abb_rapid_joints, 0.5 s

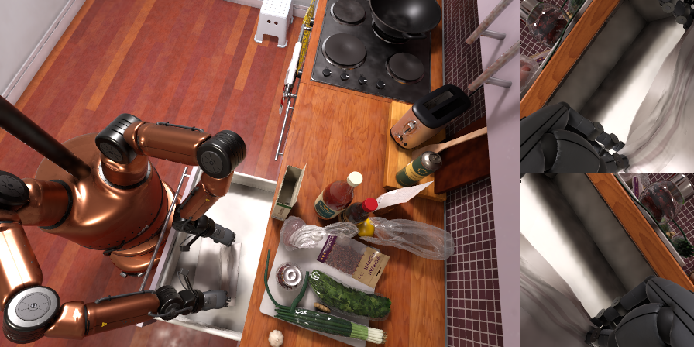R joints -1 82 32 80 -123 11 58, 533 195 785, 10 17 -98, 51 84 20, 0, tips 12 29 105, 17 42 105, 3 42 106, -10 38 102. L joints 35 52 16 138 -149 75 156, 389 292 779, 12 11 -99, -74 -66 -17, 0, tips 13 -30 104, 19 -43 106, 2 -39 106, -10 -39 102. Torso joints 99. Camera 549 261 1833, -29 24 -93, 52 85 6
T_ROB_R: MoveAbsJ [-0.9,82.0,32.1,80.0,-123.4,11.0,57.5], vmax, fine, tool0;
T_ROB_R: g_MoveTo 0.3;
T_ROB_R: Set_thumb [12.3,29.1,105.3];
T_ROB_R: Set_index [16.8,42.4,105.4];
T_ROB_R: Set_middle [2.6,41.7,106.3];
T_ROB_R: Set_ring [-10.5,38.2,102.5];
T_ROB_L: MoveAbsJ [34.5,51.5,16.1,138.2,-149.0,74.9,155.9], vmax, fine, tool0;
T_ROB_L: g_MoveTo 0.0;
T_ROB_L: Set_thumb [13.3,-30.3,104.5];
T_ROB_L: Set_index [19.0,-43.4,105.9];
T_ROB_L: Set_middle [2.1,-38.5,105.6];
T_ROB_L: Set_ring [-10.3,-38.5,102.4];
Set_torso [99.4];

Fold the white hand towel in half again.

T_ROB_R: MoveAbsJ [3.7,86.7,37.1,79.2,-130.8,12.8,57.2], vmax, fine, tool0;
T_ROB_R: g_MoveTo 0.0;
T_ROB_R: Set_thumb [14.7,53.5,95.4];
T_ROB_R: Set_index [16.3,27.7,99.3];
T_ROB_R: Set_middle [3.9,33.8,101.5];
T_ROB_R: Set_ring [-10.4,38.2,102.5];
T_ROB_L: MoveAbsJ [34.6,54.3,15.2,137.5,-150.5,77.2,157.0], vmax, fine, tool0;
T_ROB_L: g_MoveTo 0.4;
T_ROB_L: Set_thumb [15.0,-50.2,95.6];
T_ROB_L: Set_index [15.8,-27.8,99.0];
T_ROB_L: Set_middle [3.8,-32.7,101.8];
T_ROB_L: Set_ring [-10.3,-39.0,102.4];
